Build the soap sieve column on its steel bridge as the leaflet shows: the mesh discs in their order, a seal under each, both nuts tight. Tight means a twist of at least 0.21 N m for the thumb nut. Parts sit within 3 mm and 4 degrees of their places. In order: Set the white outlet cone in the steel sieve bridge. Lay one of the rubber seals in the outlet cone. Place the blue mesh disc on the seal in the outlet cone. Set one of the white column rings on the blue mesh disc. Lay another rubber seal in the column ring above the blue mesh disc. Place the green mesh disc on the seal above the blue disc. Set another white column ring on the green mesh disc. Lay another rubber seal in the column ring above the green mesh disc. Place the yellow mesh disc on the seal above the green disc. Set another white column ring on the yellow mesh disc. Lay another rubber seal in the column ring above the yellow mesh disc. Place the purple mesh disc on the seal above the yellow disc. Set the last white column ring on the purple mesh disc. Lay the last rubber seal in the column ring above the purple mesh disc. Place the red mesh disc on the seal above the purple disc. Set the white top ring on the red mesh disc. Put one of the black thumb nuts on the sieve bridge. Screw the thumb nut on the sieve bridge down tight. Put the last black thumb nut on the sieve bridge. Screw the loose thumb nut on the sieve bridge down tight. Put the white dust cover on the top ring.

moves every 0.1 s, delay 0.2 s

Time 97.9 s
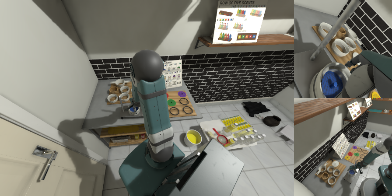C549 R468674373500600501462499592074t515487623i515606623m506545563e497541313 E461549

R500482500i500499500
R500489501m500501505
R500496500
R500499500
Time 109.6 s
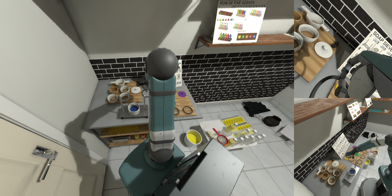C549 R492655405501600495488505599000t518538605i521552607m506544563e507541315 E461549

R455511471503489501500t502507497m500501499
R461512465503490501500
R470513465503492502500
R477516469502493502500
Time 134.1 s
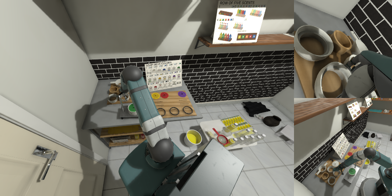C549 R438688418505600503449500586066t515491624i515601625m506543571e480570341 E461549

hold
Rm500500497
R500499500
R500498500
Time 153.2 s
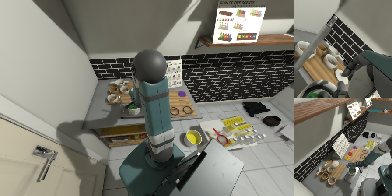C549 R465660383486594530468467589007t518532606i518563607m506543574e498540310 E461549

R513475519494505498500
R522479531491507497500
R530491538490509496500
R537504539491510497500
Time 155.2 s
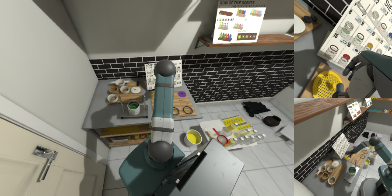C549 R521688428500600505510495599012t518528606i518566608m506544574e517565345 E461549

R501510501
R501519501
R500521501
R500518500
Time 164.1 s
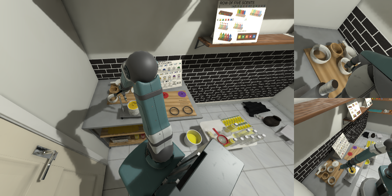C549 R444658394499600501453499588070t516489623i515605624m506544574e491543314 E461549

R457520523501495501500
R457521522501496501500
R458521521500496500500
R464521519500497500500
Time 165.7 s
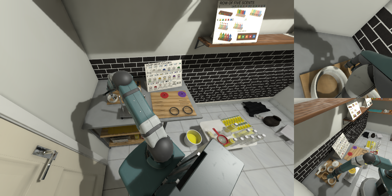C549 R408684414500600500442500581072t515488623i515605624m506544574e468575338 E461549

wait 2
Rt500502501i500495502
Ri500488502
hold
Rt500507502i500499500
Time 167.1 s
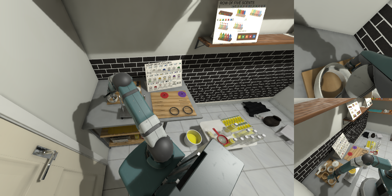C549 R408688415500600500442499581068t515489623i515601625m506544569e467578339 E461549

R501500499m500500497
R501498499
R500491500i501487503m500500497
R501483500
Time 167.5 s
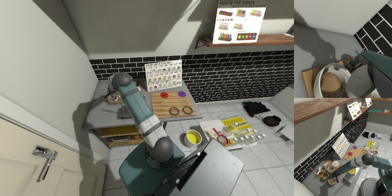C549 R408688414500600500442499581068t515489623i515600625m506544566e467578339 E461549

R509476496500501500500
R518472492
R528470487500502500500
R535470484499504500500
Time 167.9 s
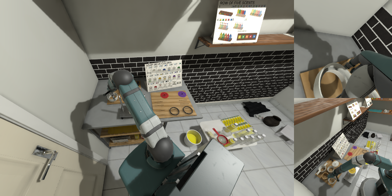C549 R411680413500600500443500582068t515489623i516600626m506544563e469573337 E461549

R539471482499504500500
R540473480499504499500
R541473480499504499500
R541473480499505500500
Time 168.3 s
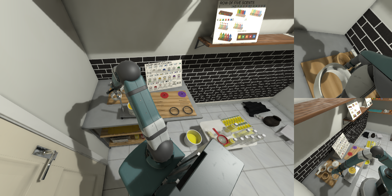C549 R426668406500600501447499585068t515489623i516600626m506544563e478558329 E461549

R541474480499505500500
R541475479499505499500
R541476478499505499500
R541478475499505499500
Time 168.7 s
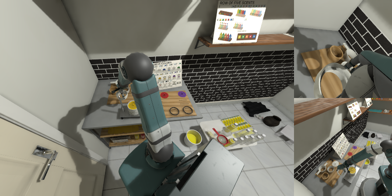C549 R443656397500600500453500588068t515489623i516600626m506544563e489545317 E461549

R539481471500505500500
R535485467500504500500
R529490467499503499500
R523495470499502499500i499488502m500501499
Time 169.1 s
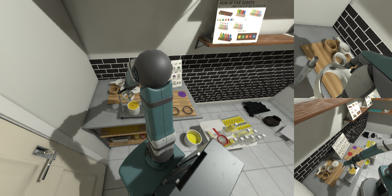C549 R457648386499600500459499591068t515489623i516600626m506544563e500537302 E461549

R515504480
R508510490
R504508496
hold
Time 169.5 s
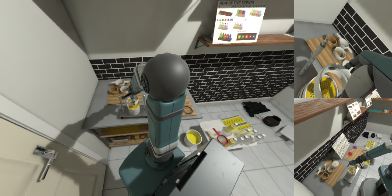C549 R467647374500600500462500593068t515489623i515600625m506545562e506533290 E461549

hold
hold
R500506502501500500500
R500511502502499500500
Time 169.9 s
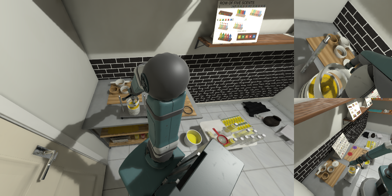C549 R468648373500600500462500593068t515489623i515600625m506545562e506533290 E461549

R499514502502499500500
R499515501
R500512500
R500508500
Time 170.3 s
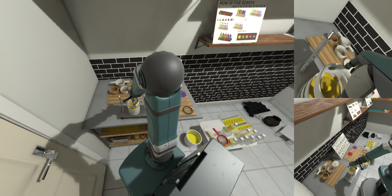C549 R468653374500600502461498592068t515489623i515600625m506545562e505534293 E461549

R500505500
R500504500
R500503500
R500503500
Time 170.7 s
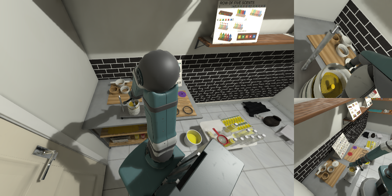C549 R468656374500600502461498592068t515489623i515600625m506545562e503535297 E461549

R500503500
R500503500
Rt500520504
hold
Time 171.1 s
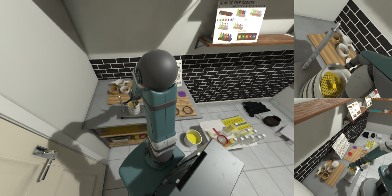C549 R468658374500600502461498592068t515489623i515600625m506545562e503535298 E461549

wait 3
R501501499
hold
hold
R500501499
hold
R501502499
hold
hold
R500500500500500500500
hold
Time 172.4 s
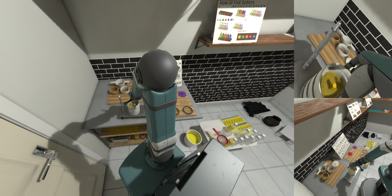C549 R468658374500600503461497592069t515489623i515600625m506545562e503535298 E461549

Rt499521503i501489502
hold
Rt499518503i501491502
Rt500507502i500496501
Rt501499500i499501500
Rt501497499i499503499
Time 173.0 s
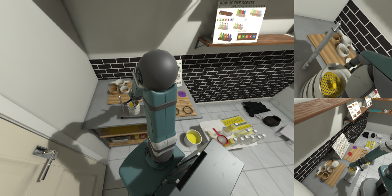C549 R468658374500600503461497592068t514490623i515600625m506545562e503535298 E461549

Rt501498500
Ri500503499
Rt500499500
hold
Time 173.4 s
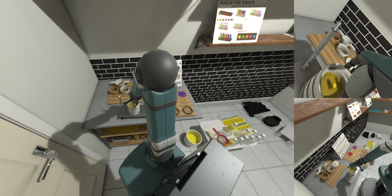C549 R468658374500600503461498592073t515485622i515602625m506545562e503535298 E461549

hold
R500493500m500499502
R500486499t500501500i500502499m500499505
R500481499t500502501i500503499m500498507
R500481500m500499507
R500488500t500502501m500500506
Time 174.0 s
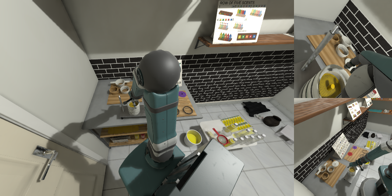C549 R468655373500600503461498592073t515485622i515602625m506544564e504535295 E461549

R500495500m500501505
Ri501501500
Rm500500502
Rt500504501i500497501
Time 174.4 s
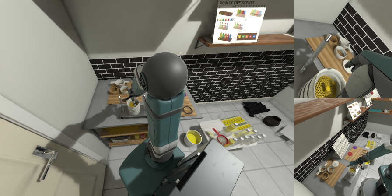C549 R468649373500600503461498592072t515487623i515605624m506543572e506534291 E461549

R503492500t500512502i500489502
R506483500500502500500t500511501i500489501
R516475500499504500500t500512499i500487498
R527472501499507499500t500510494i500489492
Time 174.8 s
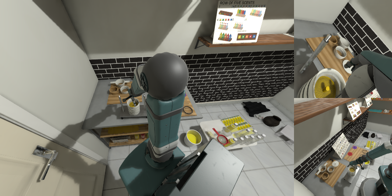C549 R468648373500600503461498592066t515492624i515602625m506544574e506533289 E461549

R537472501498510500500t500512488i500486484
R544475502498512500500t501512484i501489485
R549484504498514499500t501511487i501490490
R553495506498515499500t501513492i501490496
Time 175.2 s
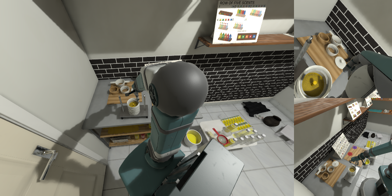C549 R479637373500600501471499596041t515507620i515583618m506543574e511532278 E461549

R552509508498514499500t501510497i501491499
R550520508499514499500t501512499i501489500
R549527507499513499500i501495500
R548531507499513499500i500495500
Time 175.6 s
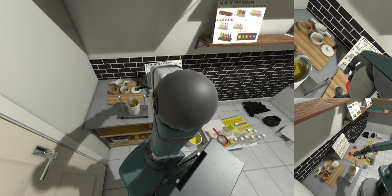C549 R499634375500600498491502600020t517522607i517570608m506543574e511533275 E461549

R547533507499512499500t500503500i500498500
R546533506499512499500t499495499i500497499
R546533506499512500500t499496500i500499500
R546532506499511500500t500498499i500498499
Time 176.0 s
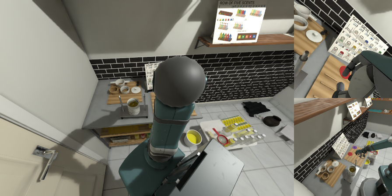C549 R517646378499600497510503599008t518530607i518564608m506543574e512533287 E461549

R546532506499510499500t501504499i501496499m500500498
R546532506499510499500t501503500i500499500m499500500
R546532506499510500500t500502500i500498500
R546533505499510500500t500501501i499502501m500500501
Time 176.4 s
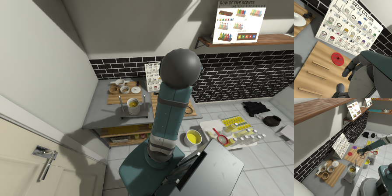C549 R535660381498600495527506596009t517528606i518562607m506543574e518537303 E461549

R545533505500510500500
R543533505500509500500i500502500
R538533504500507500500
R532531503500505499500
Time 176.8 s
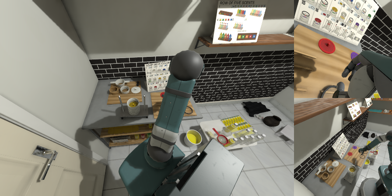C549 R553674384497600493541508591007t517531606i518562608m506543574e528544317 E461549

R522526502500504499500
R512521501
R505513500
hold
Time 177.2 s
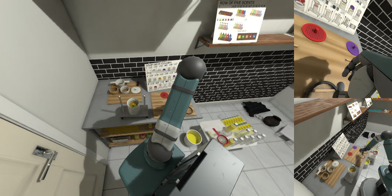C549 R566687386496600493548508587007t517531607i518563608m506543574e538554327 E461549

hold
hold
R500509499
R499518499
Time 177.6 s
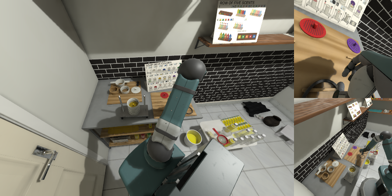C549 R567690386496600493549508587007t517531607i518563608m506543574e540556329 E461549

R499521500
R500518500500500500500
R500510500
hold
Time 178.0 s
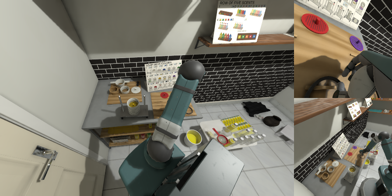C549 R567696386496600493549508587007t517531607i518563608m506543574e542560332 E461549

hold
Rt500505500i500495500
hold
hold
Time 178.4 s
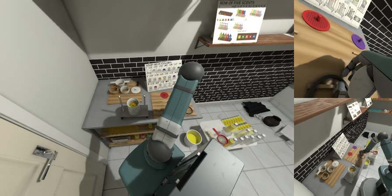C549 R567698386496600493549508587007t517531606i518563608m506543574e542562334 E461549

Ri500495500
R500501500i500495500
Rt500497501
Ri501495500
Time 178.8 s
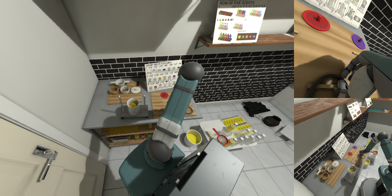C549 R567698386496600493549508587000t517536606i518557608m506543574e542562334 E461549

Rt501501500i501498499
Rt501505498i501495497m500500497
Rt501508497i501494495
Rm500500497
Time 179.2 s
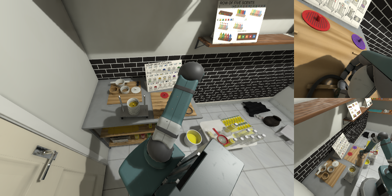C549 R567698386496600493549508587000t517535605i519553608m506543574e542562334 E461549

Rt501507498i501494497m500500497
Rm500500497
Rm500500497
Rm500500497
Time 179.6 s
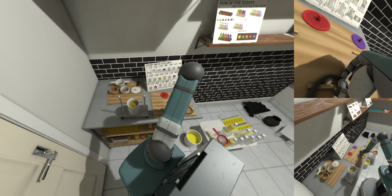C549 R567698386496600493549508587000t518537605i519552607m507544570e542562334 E461549

R499494500
R498484500m500500497
R492472499500498500500t501507497i502492496m500500497
R482464499500496500500
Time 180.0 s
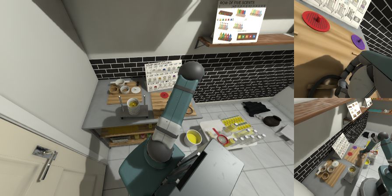C549 R567696386496600493549508587000t518538605i519552608m507544567e542561333 E461549

R472460498500495500500
R465459497499493501500i497494496m500501499
R462459497499492501500
R461459498499492501500
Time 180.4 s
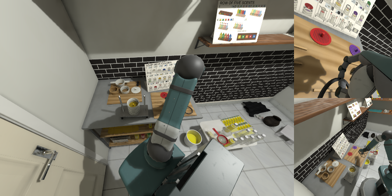C549 R558681385497600493543508590000t517537606i524550607m507544564e534550324 E461549

R460459498500491500500
R459459499500490500500
R458460499499491501500
R459460498499491501500
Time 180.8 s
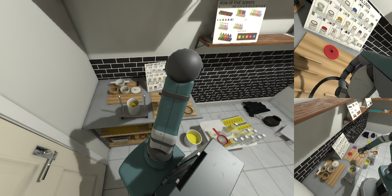C549 R542663384498600493531508595000t517537606i519552608m507545563e522540310 E461549

R459460498500490501500
R458459497500490500500
R456461497500489501500
R455463497500489501500
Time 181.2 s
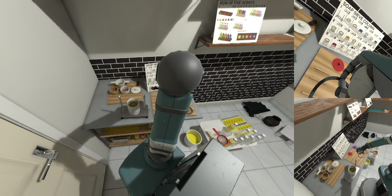C549 R526646382499600492517508598000t517537606i519552608m507545563e514534294 E461549

R451467497500488501500
R447474498500486501500
R444483498501485501500
R441491498501485501500
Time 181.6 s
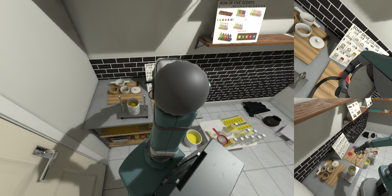C549 R507631381500600493500507600000t517537606i519552608m507545563e511533280 E461549

R439499498501485501500
R439506499502486501500
R445517501503487502500
R453532503504490502500
